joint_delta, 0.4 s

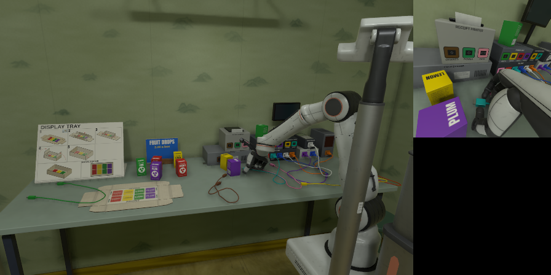R joints -19 13 116 -76 25 118, 688 162 818, 29 31 -91, 79 -61 5, 15, tips 26 40 153, 25 92 157, 9 62 104, -14 57 89, -31 57 81. Torso joints 344. Base. Camera -563 670 1391, 94 -21 -27, -21 -98 1

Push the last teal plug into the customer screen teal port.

R502497503496500501506t495495503i500501500m500500502r500500504l500499503 B500500500
